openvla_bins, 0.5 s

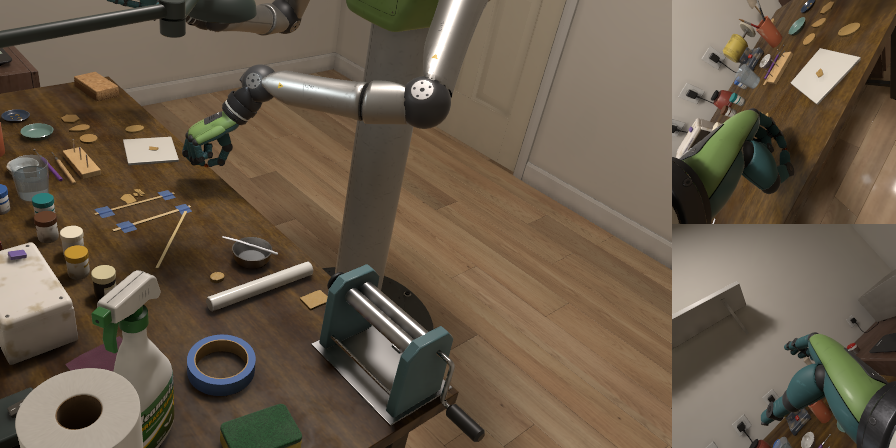R -426 -469 1393, -35 46 -81, -80 -60 1, 96, tips 15 -12 123, 21 106 124, 4 106 125, -13 107 122, -28 104 102. L -275 -117 1408, -11 87 49, 98 1 20, 0, tips 18 -35 106, 19 -54 107, 7 -44 65, -10 -42 58, -22 -41 52. Camera 764, 11 -82 -57

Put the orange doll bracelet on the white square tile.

128 128 128 128 128 128 255 128 128 128 128 128 128 128 128 128 128 128 128 128 128 128 97 94 145 110 177 166 0 128 128 128 128 128 128 128 128 128 128 128 128 128 128 128
